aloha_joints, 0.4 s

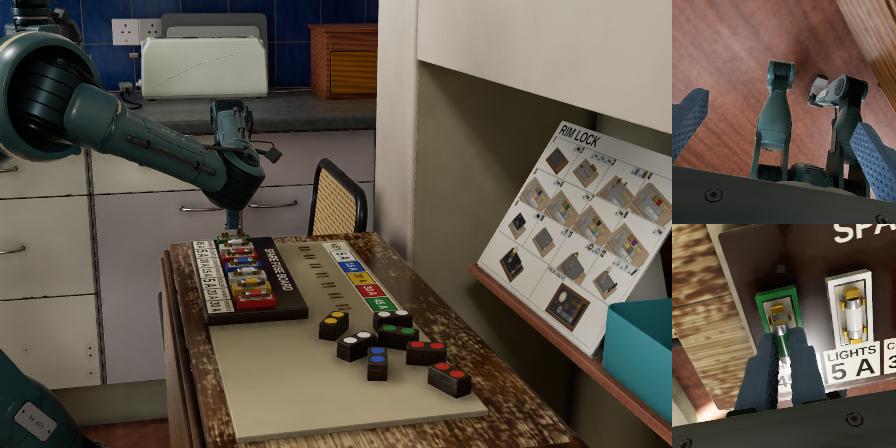R joints 58 24 -57 83 58 -102 88, 517 -134 824, 0 0 -100, -65 -76 0, 10. L joints 121 50 -89 126 -59 98 -102, 311 167 1076, 0 0 -100, 0 -100 0, 110. Torso joints 347. Base. Camera -702 -1288 1294, 77 57 -27, 60 -80 1
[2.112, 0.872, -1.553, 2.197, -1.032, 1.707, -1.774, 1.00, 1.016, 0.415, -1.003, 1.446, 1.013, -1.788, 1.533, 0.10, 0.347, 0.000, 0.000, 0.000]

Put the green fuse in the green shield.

[2.112, 0.871, -1.553, 2.195, -1.031, 1.708, -1.774, 1.00, 1.012, 0.419, -1.032, 1.433, 1.017, -1.752, 1.533, 0.07, 0.346, 0.000, 0.000, 0.000]
